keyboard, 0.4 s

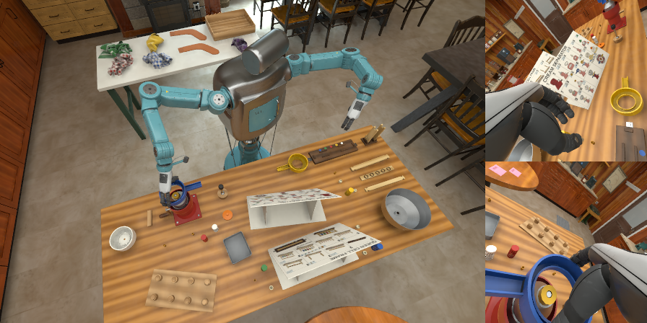R -343 964 387, 0 100 0, -18 0 -98, 96, tips 16 -19 119, 21 113 121, 4 109 124. L 510 897 725, 0 100 0, 44 0 90, 28, tips 15 -26 124, 24 -68 125, 6 -68 125. Base. Camera 1233, -1 87 49, 100 2 0

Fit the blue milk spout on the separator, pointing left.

R> d1 f24 s1 k1 l2
